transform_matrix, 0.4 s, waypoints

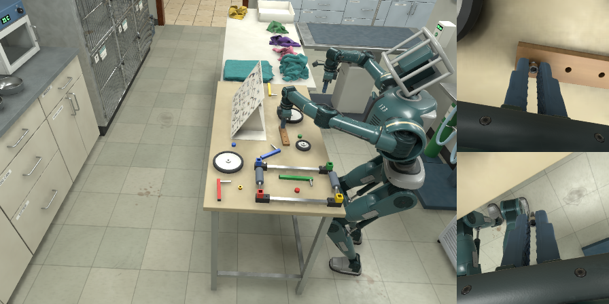R 361 -299 995, 0 0 -100, -2 -100 0, 8. L 539 -83 854, 1 -1 -100, -26 97 -1, 11. Base. Camera 450 1370 1882, 20 -73 -66, -96 -29 4
right matrix: 1.000 -0.017 -0.001 0.361 -0.017 -1.000 -0.003 -0.299 -0.001 0.003 -1.000 0.995; gripper: 0.008
left matrix: -0.966 -0.260 0.005 0.539 -0.260 0.966 -0.006 -0.083 -0.004 -0.007 -1.000 0.854; gripper: 0.011
base: 0.000 0.000 0.000

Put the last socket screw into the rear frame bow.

right matrix: 1.000 -0.016 0.000 0.361 -0.016 -1.000 -0.002 -0.299 0.000 0.002 -1.000 0.995; gripper: 0.000
left matrix: -0.965 -0.261 0.005 0.539 -0.261 0.965 -0.006 -0.083 -0.004 -0.007 -1.000 0.860; gripper: 0.000
